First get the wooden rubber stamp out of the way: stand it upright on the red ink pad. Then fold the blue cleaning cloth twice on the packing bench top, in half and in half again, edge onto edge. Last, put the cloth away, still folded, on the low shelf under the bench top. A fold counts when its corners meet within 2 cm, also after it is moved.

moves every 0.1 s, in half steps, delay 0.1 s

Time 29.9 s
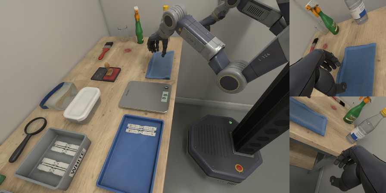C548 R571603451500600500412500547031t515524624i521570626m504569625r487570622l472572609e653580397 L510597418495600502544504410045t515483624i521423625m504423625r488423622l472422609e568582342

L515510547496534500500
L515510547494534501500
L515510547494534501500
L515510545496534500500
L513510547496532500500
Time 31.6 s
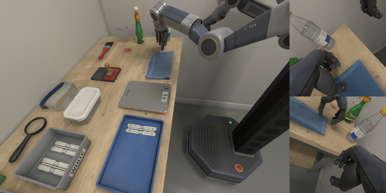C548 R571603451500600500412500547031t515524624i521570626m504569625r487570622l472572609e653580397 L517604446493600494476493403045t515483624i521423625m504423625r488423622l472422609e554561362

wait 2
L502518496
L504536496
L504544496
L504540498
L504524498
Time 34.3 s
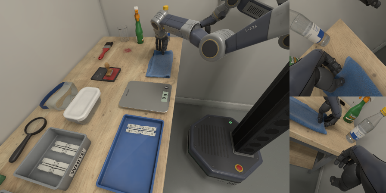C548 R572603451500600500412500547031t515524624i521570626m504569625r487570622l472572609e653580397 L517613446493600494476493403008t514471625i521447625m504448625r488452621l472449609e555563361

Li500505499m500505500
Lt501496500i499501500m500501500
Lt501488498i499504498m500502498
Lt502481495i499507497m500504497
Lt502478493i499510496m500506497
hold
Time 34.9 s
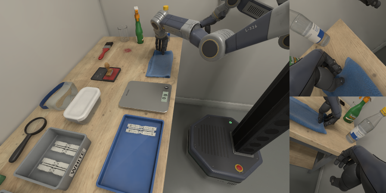C548 R572603451500600500412500547031t515524624i521570626m504569625r487570622l472572609e653580397 L517613445493600494476493403004t514469625i521450625m504451626r488453621l472451609e555563361

hold
L499480492t502480494m501506497
L498456484i499510496
L495434468502500500500t502480494
L493422450m501507497
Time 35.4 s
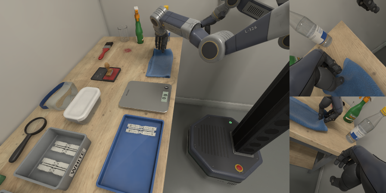C548 R571603451500600500412500547031t515524624i521570626m504569625r487570622l472572609e653580397 L517607443493600495476493403003t514468625i521450625m503451626r488453621l472451609e555564360

L488430429504500502500t502479493
L485446415506500503500i499511496
L484468403507502505500
L484486403507502505500
L485498419506500503500t502478493i498511496
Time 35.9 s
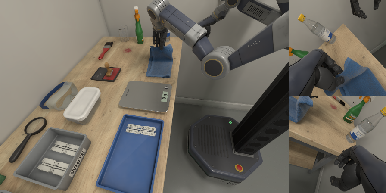C548 R571603451500600500412500547031t515524624i521570626m504569625r487570622l472572609e653580397 L512593422489599500476498403002t515468625i522451625m503451626r488453621l472451609e555572349

L490500441504500502500
L497500468
L499500490
hold
hold
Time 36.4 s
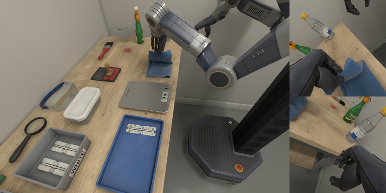C548 R571603451500600500412500547031t515524624i521570626m504569625r487570622l472572609e653580397 L510593412488599503476500403002t514467625i521450625m503451626r488453621l472451609e557577341

hold
L500514484500500502500
L499530470500500504500
L498544466502500504500
L497550472502500504500
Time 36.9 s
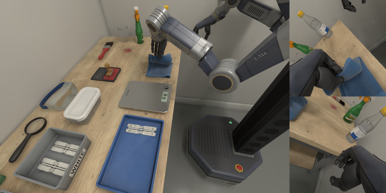C548 R571603451500600500412500547031t515524624i521570626m504569625r487570622l472572609e653580397 L510598408487599503476500403002t514467625i521450625m503451626r488453621l472451609e559579339

L498550480
L499542488500500502500t503479493
L500524496t502487495i500504498m501500498r499493501l499494501
Lt501501499i500487502m501487500r499485501l499484501
Lt501510499i500480500m501480499r499475502l500478500
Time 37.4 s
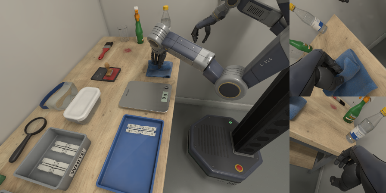C548 R571603451500600500412500547031t515524624i521570626m504569625r487570622l472572609e653580397 L509608404485599504475500403003t514467625i522449626m503449626r487450622l471448610e564582335

Lt500513500i499480500m501483499r500484500
Lt500512500i499486498m500488499r501491499
Lt500505500i500495499r501496499l501495499
Lt500501500
L502498496t500502500i500497500m500496500r500495500l501494500
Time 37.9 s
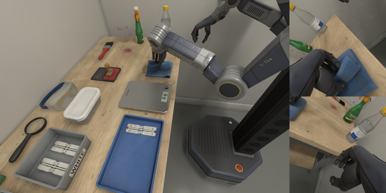C548 R571603451500600500412500547031t515524624i521570626m504569625r487570622l472572609e653580397 L509608405485599504475500403037t515480624i521427625m504428625r487429622l472427609e564582335

L498496484494500501500t500504500i500495500m500495500r500494500l500494500
L495492472488500503500
L492478467486500503500
L492468467484500504500
L495462476486500503500
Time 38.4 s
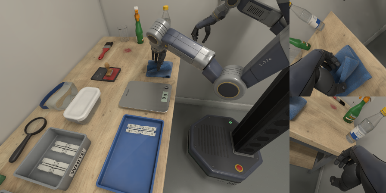C548 R571603451500600500412500547031t515524624i521570626m504569625r487570622l472572609e653580397 L507605398483598496476491403046t515483624i521423625m504423625r487422622l472421609e562582334

L501462492492500503500
L502476498
hold
hold
hold
L503504514506500495500t500497500r500501500l500501500
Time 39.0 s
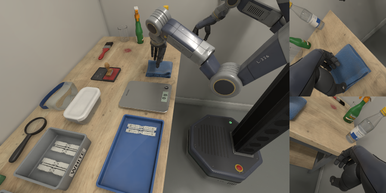C548 R571603451500600500412500547031t515524624i521570626m504569625r487570622l472572609e653580397 L507599396481598490476486404046t515483624i521423625m504423625r487422622l472421609e559580335

L505510530509498491500t501493500i500503500m500501500
L506518542512498485500t500498500i500501500m500500501
L507524546516500482500t500502500m500501500
L505534532513500489500
L504540516
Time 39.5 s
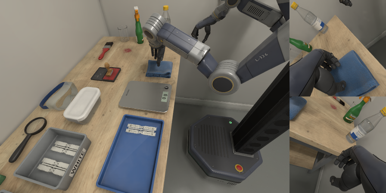C548 R571603451500600500412500547031t515524624i521570626m504569625r487570622l472572609e653580397 L508603405492600499476497403042t515480624i521424625m504423625r487423622l472421609e558579338

L502538504
L502528500
L502516498
hold
Li500500501m500500501
